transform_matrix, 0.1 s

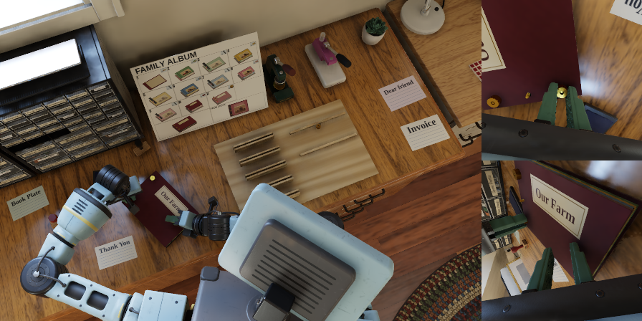R 378 318 51, 11 79 -61, -8 -60 -79, 24. L 434 477 42, -1 1 -100, -51 86 2, 14. Base. Camera 142 62 1435, 32 5 -95, 14 -99 0
right matrix: 0.991 -0.080 0.107 0.378 -0.133 -0.605 0.785 0.318 0.002 -0.792 -0.610 0.051; gripper: 0.024
left matrix: -0.860 -0.511 -0.011 0.434 -0.511 0.860 0.011 0.477 0.004 0.016 -1.000 0.042; gripper: 0.014
base: 0.000 0.000 0.000

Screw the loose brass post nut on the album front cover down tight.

right matrix: 0.991 -0.082 0.107 0.378 -0.135 -0.614 0.778 0.318 0.002 -0.785 -0.620 0.046; gripper: 0.026
left matrix: -0.996 -0.083 -0.013 0.435 -0.083 0.996 0.016 0.478 0.012 0.017 -1.000 0.043; gripper: 0.000
